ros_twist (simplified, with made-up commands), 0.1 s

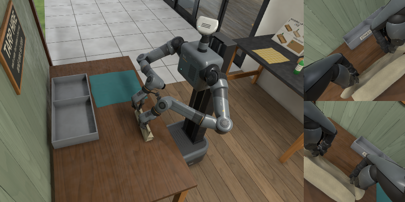R 520 43 109, 1 6 -100, 100 -6 1, 0, tips 16 40 123, 24 50 125, 6 51 124, -13 47 121. L 537 181 104, -2 -6 -100, -98 21 0, 0, tips 16 -39 124, 24 -51 125, 6 -51 125, -13 -47 121. Base. Camera 932 947 1129, -36 -63 -69, -90 44 7

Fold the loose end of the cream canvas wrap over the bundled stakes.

right_twist: {linear: {x: -0.128, y: 0.018, z: -0.030}, angular: {x: 0.02, y: 0.12, z: -0.03}}
right_gripper: {position: 0.000}
right_thumb: {thumb_x: 0.000, thumb_y: 0.000, thumb_z: 0.000}
right_index: {index_x: 0.000, index_y: 0.000, index_z: 0.000}
right_middle: {middle_x: 0.000, middle_y: 0.000, middle_z: 0.000}
right_ring: {ring_x: 0.000, ring_y: 0.000, ring_z: 0.000}
left_twist: {linear: {x: -0.125, y: 0.013, z: -0.023}, angular: {x: 0.03, y: 0.17, z: 0.01}}
left_gripper: {position: 0.000}
left_thumb: {thumb_x: 0.000, thumb_y: 0.000, thumb_z: 0.000}
left_index: {index_x: 0.000, index_y: 0.000, index_z: 0.000}
left_middle: {middle_x: 0.000, middle_y: 0.000, middle_z: 0.000}
left_ring: {ring_x: 0.000, ring_y: 0.000, ring_z: 0.000}
cmd_vel: {linear: {x: 0.000, y: 0.000}, angular: {z: 0.00}}
